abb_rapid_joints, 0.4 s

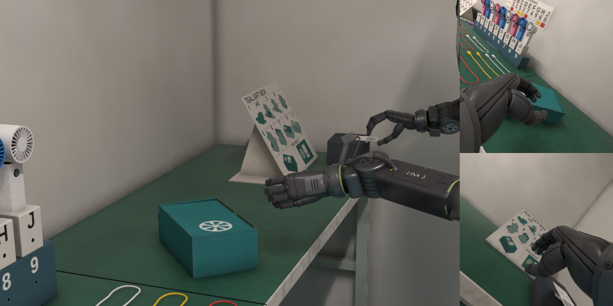R joints -53 39 28 96 2 30 44, 318 -494 919, 71 5 -71, 71 3 71, 28, tips 12 19 105, 18 60 106, 3 60 105, -10 60 102, -23 62 92. L joints -13 33 -30 120 -47 -39 150, 458 147 955, 72 -62 -31, -66 -75 0, 26, tips 13 -20 104, 18 -59 105, 4 -58 105, -11 -59 102, -23 -61 91. Torso joints 829. Base. Camera 166 1533 1369, 26 -93 -24, -96 -27 -1
T_ROB_R: MoveAbsJ [-53.0,38.5,28.0,96.2,2.0,30.0,44.5], vmax, fine, tool0;
T_ROB_R: g_MoveTo 27.9;
T_ROB_R: Set_thumb [12.2,19.3,104.7];
T_ROB_R: Set_index [17.8,59.7,105.7];
T_ROB_R: Set_middle [2.9,59.9,105.3];
T_ROB_R: Set_ring [-10.2,60.4,102.5];
T_ROB_R: Set_little [-22.7,62.0,92.1];
T_ROB_L: MoveAbsJ [-13.3,32.7,-30.1,119.7,-46.7,-39.2,149.9], vmax, fine, tool0;
T_ROB_L: g_MoveTo 25.9;
T_ROB_L: Set_thumb [12.5,-20.2,104.2];
T_ROB_L: Set_index [18.1,-58.9,105.2];
T_ROB_L: Set_middle [3.6,-58.5,105.5];
T_ROB_L: Set_ring [-10.6,-58.7,102.3];
T_ROB_L: Set_little [-23.0,-61.3,91.3];
Set_torso [829.0];
Set_base [0.0,0.0,0.0];

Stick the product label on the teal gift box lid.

T_ROB_R: MoveAbsJ [-43.9,40.8,30.9,67.7,3.5,52.2,47.5], vmax, fine, tool0;
T_ROB_R: g_MoveTo 28.2;
T_ROB_R: Set_thumb [12.1,19.0,104.8];
T_ROB_R: Set_index [17.8,59.9,105.7];
T_ROB_R: Set_little [-22.7,62.3,91.9];
T_ROB_L: MoveAbsJ [-13.2,32.7,-30.1,119.8,-46.6,-39.3,149.8], vmax, fine, tool0;
T_ROB_L: g_MoveTo 26.2;
T_ROB_L: Set_thumb [12.6,-20.0,104.6];
T_ROB_L: Set_index [18.1,-59.5,105.0];
T_ROB_L: Set_middle [3.7,-58.5,105.4];
T_ROB_L: Set_ring [-10.5,-58.8,102.4];
T_ROB_L: Set_little [-23.1,-62.0,91.2];
Set_base [0.0,0.1,0.0];
